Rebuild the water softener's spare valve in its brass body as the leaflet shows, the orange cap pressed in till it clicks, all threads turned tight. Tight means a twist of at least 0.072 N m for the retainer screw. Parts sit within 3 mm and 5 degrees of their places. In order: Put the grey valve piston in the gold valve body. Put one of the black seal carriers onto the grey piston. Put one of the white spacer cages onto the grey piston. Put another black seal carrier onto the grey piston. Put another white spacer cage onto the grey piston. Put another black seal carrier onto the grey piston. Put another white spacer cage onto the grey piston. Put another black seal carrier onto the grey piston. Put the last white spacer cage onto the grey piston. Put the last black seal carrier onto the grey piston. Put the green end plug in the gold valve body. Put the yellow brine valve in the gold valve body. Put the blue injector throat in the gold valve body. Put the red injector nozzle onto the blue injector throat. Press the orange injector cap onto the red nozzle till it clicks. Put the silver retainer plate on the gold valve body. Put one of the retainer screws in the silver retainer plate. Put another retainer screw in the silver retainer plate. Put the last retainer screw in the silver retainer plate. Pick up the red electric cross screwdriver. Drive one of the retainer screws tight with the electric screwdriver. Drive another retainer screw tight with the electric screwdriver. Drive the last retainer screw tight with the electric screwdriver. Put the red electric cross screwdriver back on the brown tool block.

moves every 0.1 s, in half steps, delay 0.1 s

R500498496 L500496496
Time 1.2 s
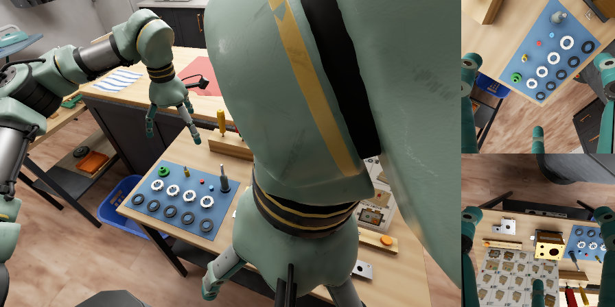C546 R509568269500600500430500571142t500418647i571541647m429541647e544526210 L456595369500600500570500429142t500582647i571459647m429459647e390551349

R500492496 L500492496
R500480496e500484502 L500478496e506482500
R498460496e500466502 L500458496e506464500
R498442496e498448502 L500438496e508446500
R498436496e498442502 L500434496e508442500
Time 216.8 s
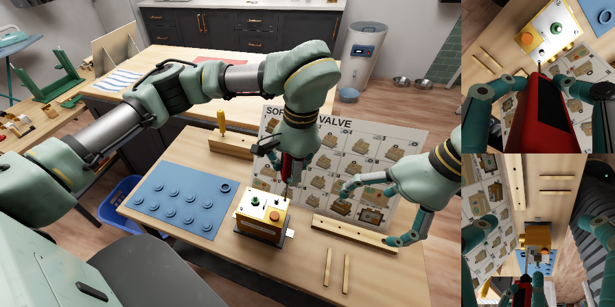C546 R564603306474596511422486439109t500437647i555532647m446531646e584549229 L526601330500600499416500554039t500529646i520488646m474485646e462558355

L496516500
hold
hold
hold
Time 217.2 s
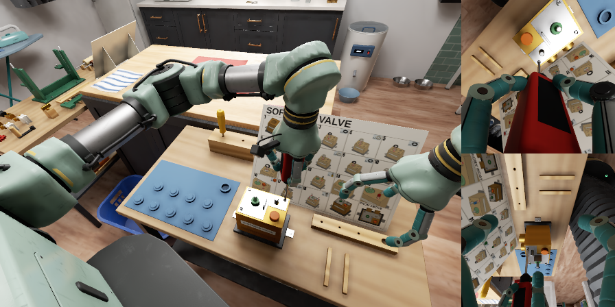C546 R564603306474596511422486439109t500437647i555532647m446531646e584549229 L526602330500600499416500554039t500529646i520488646m475484646e462558355

L496514500
hold
L496516500
hold
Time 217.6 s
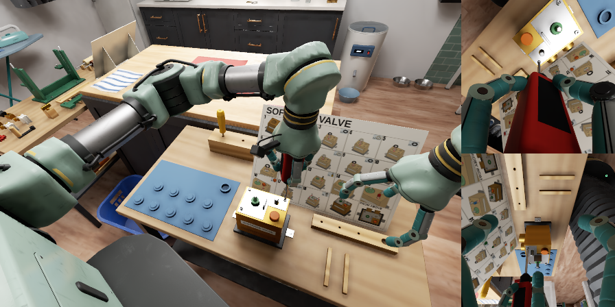C546 R564603306474596511422486439109t500437647i555532647m446531646e584549229 L526602330500600499416500554039t500529646i520488646m475484646e462558355

hold
hold
hold
hold
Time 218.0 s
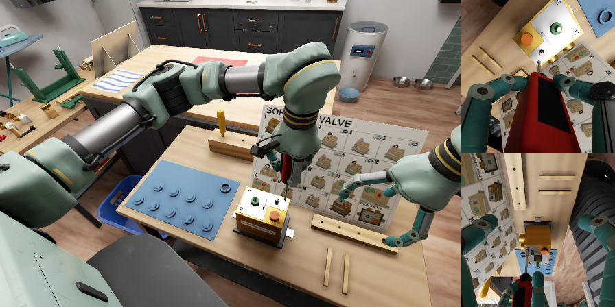C546 R564603306474596511422486439109t500437647i555532647m446531646e584549229 L526602330500600499416500554039t500529646i520488646m475484646e462558355

hold
hold
hold
hold
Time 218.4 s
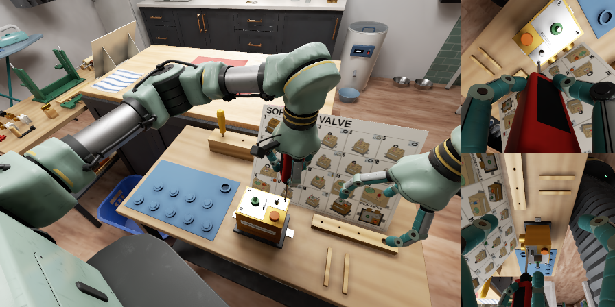C546 R564603306474596511422486439109t500437647i555532647m446531646e584549229 L526602330500600499415500553039t500529646i520487646m474485646e462559355

hold
Lt500477490i478520484m533513484
hold
Li479521484m533512484
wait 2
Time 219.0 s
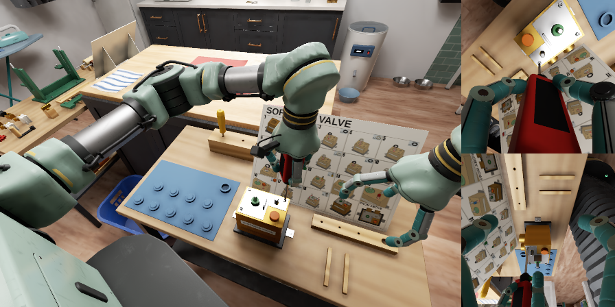C546 R564603306474596511422486439109t500437647i555532647m446531646e584549229 L526602330499600498415500552039t500529646i517486645m472486646e462559355

hold
L498510502502492500500i480522484m534511484
L498506502502476500500
L498502500500464500500
L498496500500462500500
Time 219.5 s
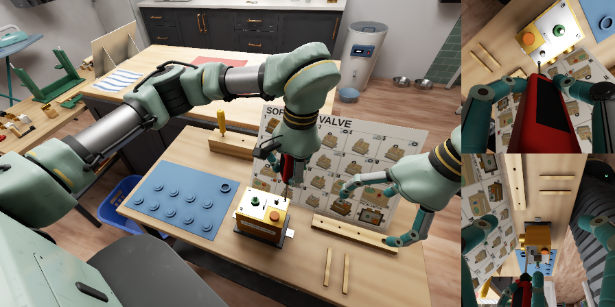C546 R564603306474596511422486439109t500437647i555532647m446531646e584549229 L526602330499600499411500545039t500529646i519487645m473485646e462559355

L496482498500472502500
L494468498i475519483m529514485
L488456499500498500500
L480456503500504500500i473515483m524517486
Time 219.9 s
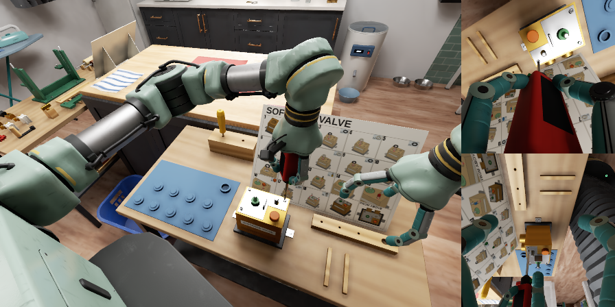C546 R565603306474596511422486439109t500437647i555532647m446531646e584549229 L526600330499600499405499531038t500529646i522491646m478482645e463559354

L461470512500512500500
L441484523498518500500
L416492535498526500500i472515483m524518486
L400496540498528500500
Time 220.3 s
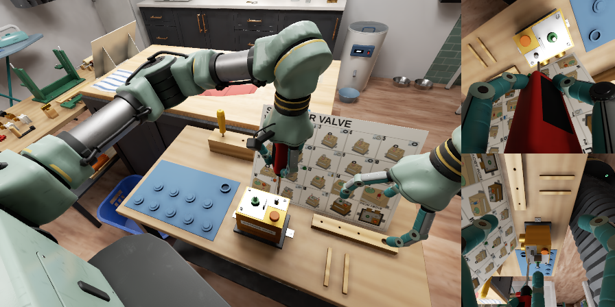C546 R564603306474596511422486439109t500437647i555532647m446531646e584549229 L520595332499600499407499538038t500529646i522491646m478482645e459555357

L402496538500528500500i472514483m523519486
L416498529500524500500
L445504519500518500500
L467512510
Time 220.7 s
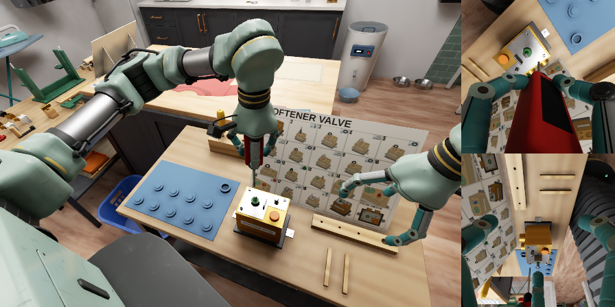C546 R564603306474596511422486439109t500437647i555532647m446531646e584549229 L505595339499600499414500552038t500529646i521490646m477483645e444555364

L486512503500504502500i472513483m523520485
hold
hold
hold
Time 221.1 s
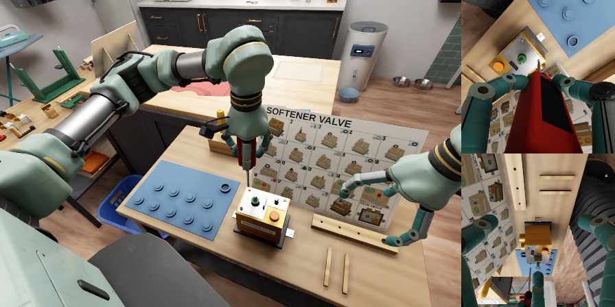C546 R564603306474596511422486439109t500437647i555532647m446531646e584549229 L502598340499600498416500554038t500529646i521490646m477483645e440556365

Li472513483m523521485
L496496498
L498504498502500498500
L500512498504500498500
L500516498i471512483m523522485
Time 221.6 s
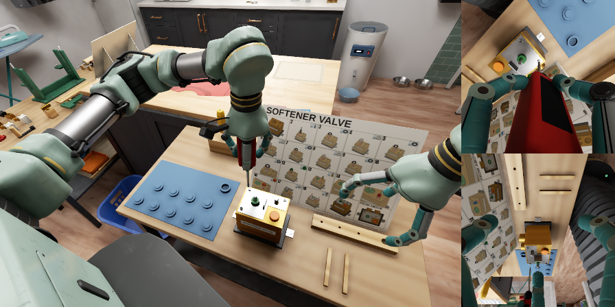C546 R564603306474596511422486439109t500437647i555532647m446531646e584549229 L502598340499600499416500554038t500529646i521490646m477483646e440556365

L500516498
L498516498
L498514500
L496514500
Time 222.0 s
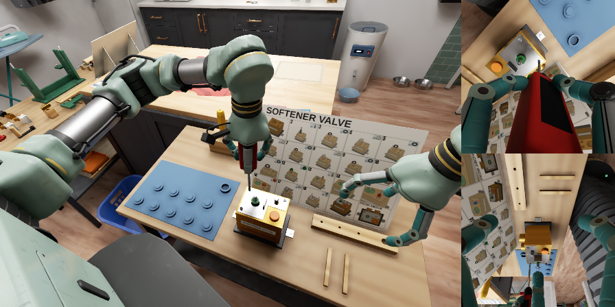C546 R564603306474596511422486439109t500437647i555532647m446531646e584549229 L503601339499600500416499554038t500529646i520489646m476484646e440558365

hold
Lm523523485
L498514502
hold
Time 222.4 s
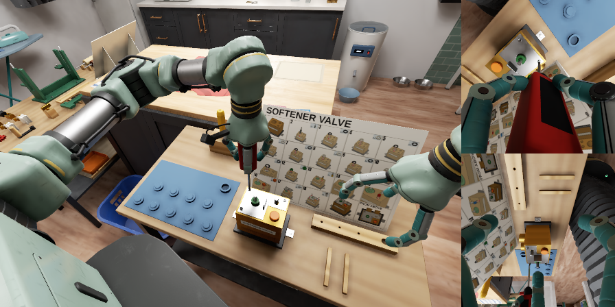C546 R564603306474596511422486439109t500437647i555532647m446531646e584549229 L502601339500600500416499554038t500529646i520489646m476484646e440559365

hold
hold
L496514502
hold
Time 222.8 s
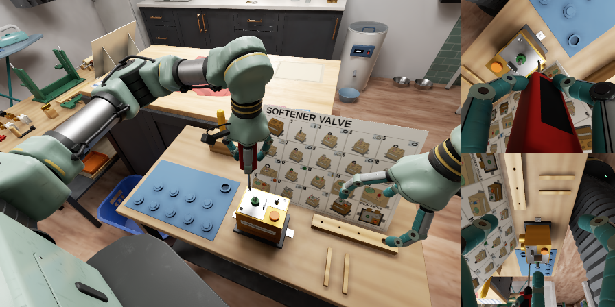C546 R564603306474596511422486439109t500437647i555532647m446531646e584549229 L503601339499600500416499554038t500529646i520489646m476484646e440559365

L496514502
hold
L496514500i472511483m522524484
hold
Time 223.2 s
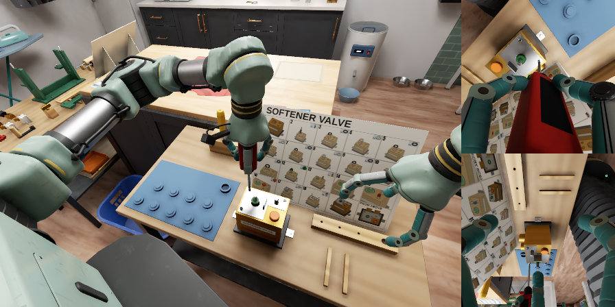C546 R564603306474596511422486439109t500437647i555532647m446531646e584549229 L503601339499600500416500554038t500529646i520489646m476484646e440559365

L496514500
hold
L498514502
hold
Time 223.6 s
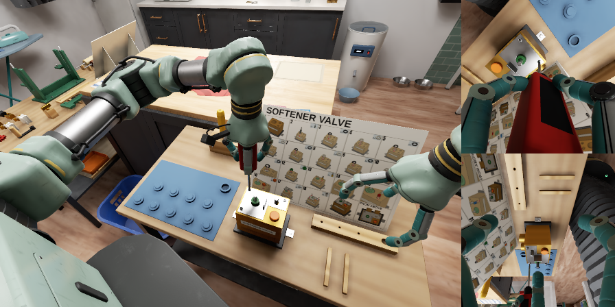C546 R564603306474596511422486439109t500437647i555532647m446531646e584549229 L502601339499600500416500554038t500529646i520489645m475484645e440559365

L498514502
hold
L496514502
hold
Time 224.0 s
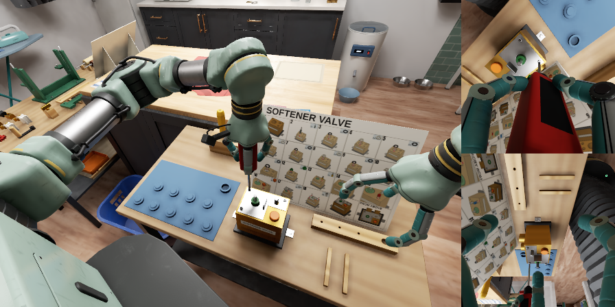C546 R564603306474596511422486439109t500437647i555532647m446531646e584549229 L503602339499600500416499554038t500529646i520489645m475484645e440559365

L496514502
hold
hold
L496514502
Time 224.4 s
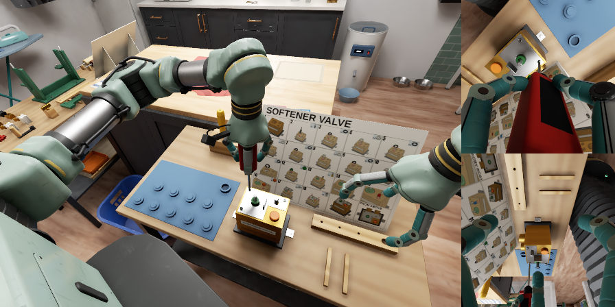C546 R564603306474596511422486439109t500437647i555532647m446531646e584549229 L502602339499600500416500554038t500529646i520489645m475484645e440559365

Lm522525485
Li475516483m528516485
hold
L498512502
